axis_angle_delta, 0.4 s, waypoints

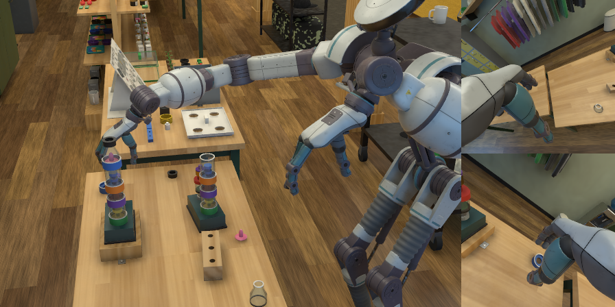R 878 -486 148, -2 1 -100, 97 -23 -2, 77, tips 21 9 153, 34 106 154, 9 106 154. L 662 458 503, 1 0 -100, -100 0 -1, 119, tips 22 14 152, 30 -130 154, 6 -130 154. Base. Camera 1311 1374 1123, -38 -81 -45, -90 43 -1

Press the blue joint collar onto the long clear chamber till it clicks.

right position: 5.1 -7.1 -9.2; rotation: -0.04 -0.16 -0.99 3.6; thumb: 0.0 0.0 0.0; index: 0.0 -0.1 0.1; middle: 0.0 -0.1 0.0
left position: 0.0 0.0 0.0; rotation: -0.78 0.62 -0.09 0.1
base: 0.0 0.0 0.0
